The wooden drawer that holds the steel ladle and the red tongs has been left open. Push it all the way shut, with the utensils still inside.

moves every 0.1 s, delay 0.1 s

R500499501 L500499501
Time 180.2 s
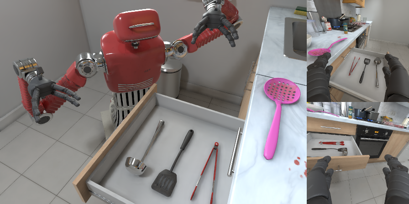C541 R416625385568529433435481426126t518426647i518574647m482574647r482426647e355685439 L558582433486530406401499514126t518574647i518426647m482426647r482574647e611606544

R502502499501499500500
R507507496502498501500
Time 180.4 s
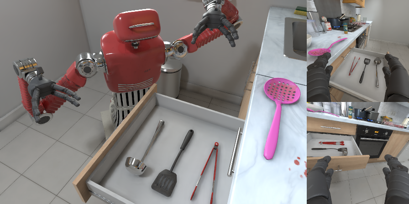C541 R416625385568529433435481426126t518426647i518574647m482574647r482426647e355685439 L558582433486530406401499514126t518574647i518426647m482426647r482574647e611606544

R513515491504497502500
R519523488506495502500
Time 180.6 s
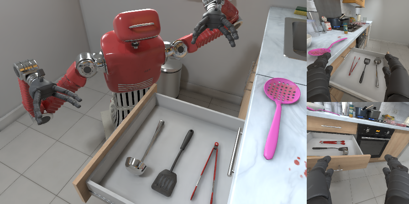C541 R418627384569531434437482425126t518426647i518574647m482574647r482426647e355686439 L558582433486530406401499514126t518574647i518426647m482426647r482574647e611606544

R525530486508494502500
R530535485509493503500
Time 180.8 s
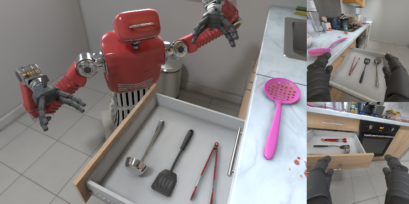C541 R421631382570534437439484423126t518426647i518574647m482574647r482426647e355686440 L558582434486530406401499514126t518574647i518426647m482426647r482574647e611606544

R534537487509493504500
R535537491509493504500
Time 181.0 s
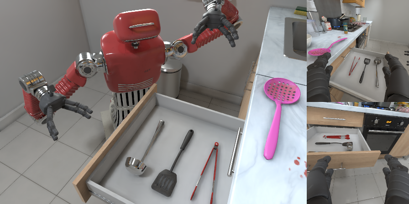C541 R429641378573541445444489418126t518426647i518574647m482574647r482426647e355687440 L558582433486530406401499514126t518574647i518426647m482426647r482574647e611606544

R534535496508493503500
R531531500507494502500
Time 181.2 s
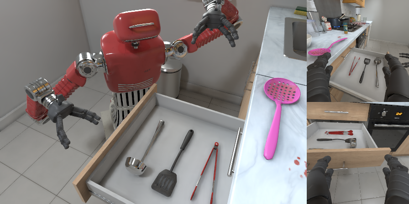C541 R436649376574546451448493415126t518426647i518574647m482574647r482426647e355686439 L558582433486530406401499514126t518574647i518426647m482426647r482574647e611606544

R527526503506495502500e506503495
R521519505505496502500
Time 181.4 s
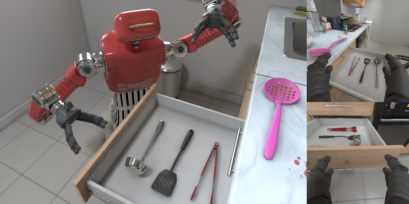C541 R442656377576549457452496412126t518426647i518574647m482574647r482426647e356687439 L558582433486530406401499514126t518574647i518426647m482426647r482574647e611606544

R515512506504497502500
R510508506503498501500
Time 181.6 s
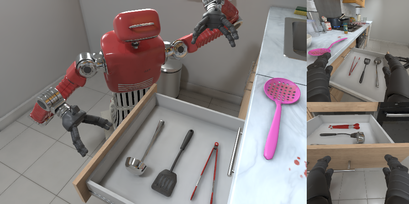C541 R446659378576552461455499411126t518426647i518574647m482574647r482426647e357687437 L558582433486530406401499514126t518574647i518426647m482426647r482574647e611606544

R505504504
hold
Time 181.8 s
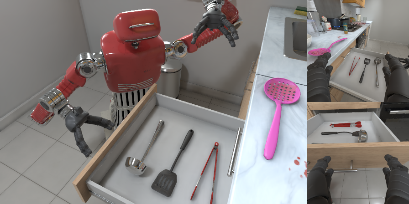C541 R448661378576553462455500410126t518426647i518574647m482574647r482426647e357687437 L558582433486530406401499514126t518574647i518426647m482426647r482574647e611606544

hold
R500498500
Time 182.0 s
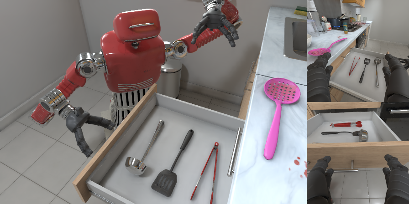C541 R448661379576553462456500410126t518426647i518574647m482574647r482426647e358687437 L558582433486530406401499514126t518574647i518426647m482426647r482574647e611606544

hold
R501498500
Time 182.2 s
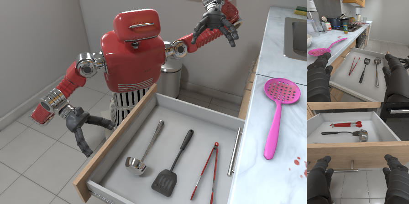C541 R448661379576553462456500410126t518426647i518574647m482574647r482426647e358687437 L558582433486530406401499514126t518574647i518426647m482426647r482574647e611606544

R504498498
R508499496
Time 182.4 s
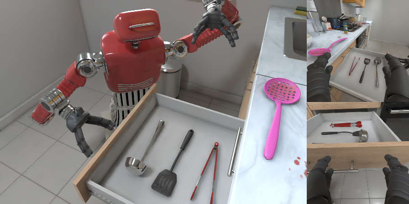C541 R449661379576553462456500410126t518426647i518574647m482574647r482426647e358687437 L558582433486530406401499514126t518574647i518426647m482426647r482574647e611606544

R511499495
R512499495
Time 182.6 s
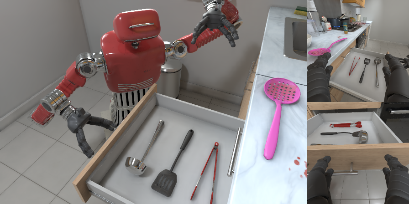C541 R451661377576553462456500410126t518426647i518574647m482574647r482426647e358687435 L558582433486530406401499514126t518574647i518426647m482426647r482574647e611606544

R515498493
R520498491
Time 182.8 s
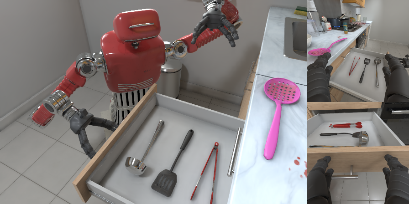C541 R453661376576553462456500410126t518426647i518574647m482574647r482426647e359686433 L558582433486530406401499514126t518574647i518426647m482426647r482574647e611606544

R530498486
R538498483e528501467
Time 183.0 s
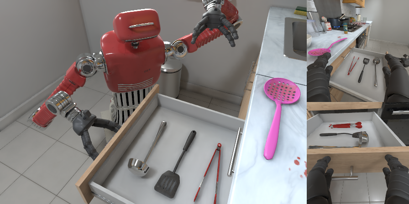C541 R457661374576553462456500410126t518426646i518574646m482574647r482426647e360685430 L558582434486530406401499514126t518574647i518426647m482426647r482574647e611606544

R543498480e537503464
R548498478e544504464
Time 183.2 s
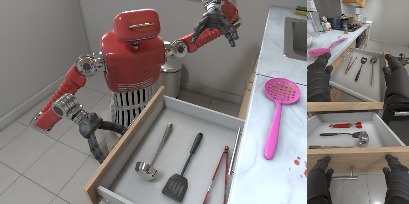C541 R465661371576553462456500410126t518425646i518575646m482574647r482426647e365685423 L558582434486530406401499514126t518574647i518426647m482426647r482574647e611606544

R550498477e547503466
R550498477t501501501e548502470
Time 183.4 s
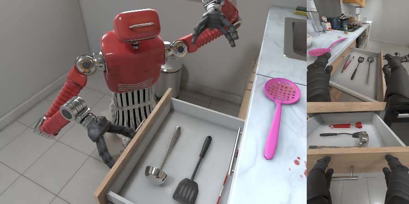C541 R474661366576553462456500410126t518425646i518575646m482574647r482426647e374686416 L558582433486530406401499514126t518574647i518426647m482426647r482574647e611606544

R549498477t502501501i500498501e547500474
R549498477e547498477
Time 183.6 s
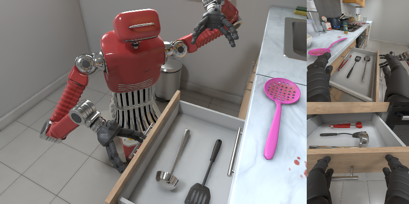C541 R484661361576553463456500410126t518425647i518575646m482574647r482426647e383686409 L558582433486530406401499514126t518574647i518426647m482426647r482574647e611606544

R550498477e546497480
R550498477t501502500e546495483
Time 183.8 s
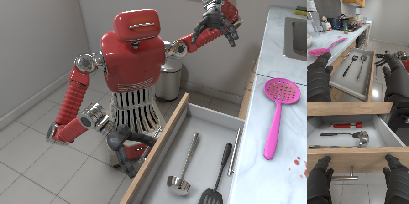C541 R494661356576553463456500410126t518425647i518575646m482574647r482426647e392686405 L558582433486530406401499514126t518574647i518426647m482426647r482574647e611606544

R550498477i500497501e546493485
R549498477t501502500e545492487
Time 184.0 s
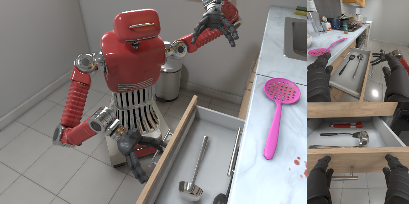C541 R504661351576553463456500410126t518426647i518575646m482574647r482426647e401684401 L558582433486530406401499514126t518574647i518426647m482426647r482574647e611606544

R548499477
R549499477
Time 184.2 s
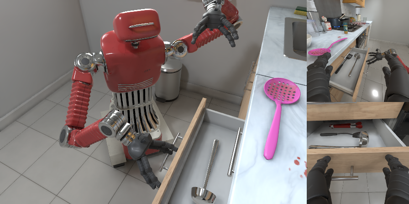C541 R511661348576553463456500410126t518426646i518575646m482574647r482426647e410683398 L558582433486530406401499514126t518574647i518426647m482426647r482574647e611606544

R549498478
R549498477
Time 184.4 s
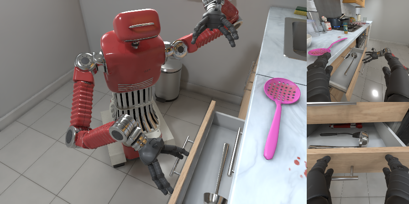C541 R523661342576553463456500410126t519426646i518575646m482574647r482426647e419680396 L558582433486530406401499514126t518574647i518426647m482426647r482574647e611606544

R549498477i500496502
R547498478
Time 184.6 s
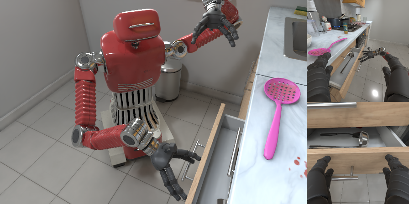C541 R533661337576553463456500410126t519426646i518575646m482574647r482426647e427676394 L558582433486530406401499514126t518574647i518426647m482426647r482574647e611606544

R544498480e542480499
R540498482
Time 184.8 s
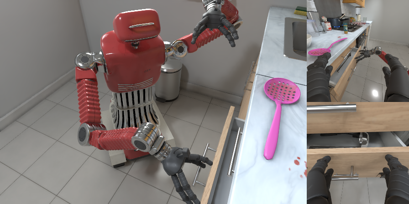C541 R540661334576553463456500410126t519426646i518575646m482574647r482426647e435672393 L558582433486530406401499514126t518574647i518426647m482426647r482574647e611606544

R533499485i500496501
R525498488i500496501
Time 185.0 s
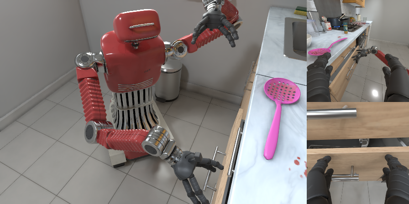C541 R548661330576553463456500410126t519427646i518574647m482574647r482426647e443668393 L558582433486530406401499514126t518574647i518426647m482426647r482574647e611606544

R519498491
R514498494t500501501
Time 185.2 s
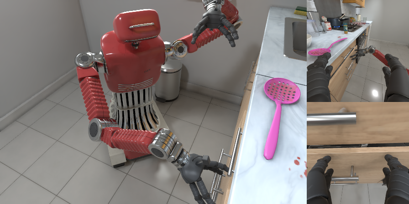C541 R553661327576553463456500410126t519426646i518574647m482574647r482426647e448664393 L558582433486530406401499514126t518574647i518426647m482426647r482574647e611606544

R510498496
R507498497
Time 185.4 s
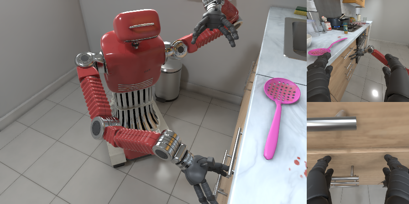C541 R557661325576553463456500410126t519427647i518572647m482574647r482426647e451661393 L558582433486530406401499514126t518574647i518426647m482426647r482574647e611606544

R505499497t500499500i500501500 L499498501
R504499498i500503499
